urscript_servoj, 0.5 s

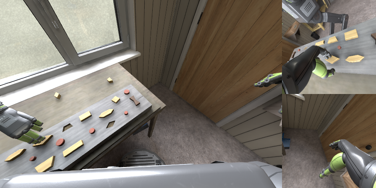R joints 114 113 -75 126 -90 91 -159, 279 -469 250, 1 0 -100, 99 -16 1, 96, tips 15 -12 123, 21 106 124, 4 106 125, -13 107 122, -28 104 102. L joints 109 102 -110 107 118 -104 -108, 227 448 89, 0 4 -100, 46 88 4, 45, tips 15 -20 124, 24 -79 127, 6 -80 128, -10 -40 65, -22 -39 59. Torso joints 332. Base. Head -2 51. Camera 95 -2 514, 63 -3 -78, -4 -100 0
servoj([1.9901, 1.9708, -1.3084, 2.2037, -1.5624, 1.5833, -2.7665]) # right
rq_move(0) # right
set_thumb([0.015, -0.012, 0.123]) # right
set_index([0.021, 0.106, 0.124]) # right
set_middle([0.004, 0.106, 0.125]) # right
set_ring([-0.013, 0.107, 0.122]) # right
set_little([-0.028, 0.104, 0.102]) # right
servoj([1.9094, 1.7880, -1.9130, 1.8726, 2.0654, -1.8092, -1.8797]) # left
rq_move(136) # left
set_thumb([0.015, -0.020, 0.124]) # left
set_index([0.024, -0.079, 0.127]) # left
set_middle([0.006, -0.080, 0.128]) # left
set_ring([-0.010, -0.040, 0.065]) # left
set_little([-0.022, -0.039, 0.059]) # left
set_torso([0.332])
set_base([0.000, 0.000, 0.0000])
set_head([-0.0406, 0.8930])

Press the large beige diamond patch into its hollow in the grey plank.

servoj([1.9907, 1.9767, -1.3111, 2.2051, -1.5629, 1.5800, -2.7697]) # right
servoj([1.9536, 1.8211, -1.9475, 1.9352, 2.1639, -1.8175, -1.8303]) # left
rq_move(150) # left
set_index([0.024, -0.075, 0.126]) # left
set_middle([0.006, -0.075, 0.126]) # left
set_little([-0.021, -0.039, 0.059]) # left
set_torso([0.333])
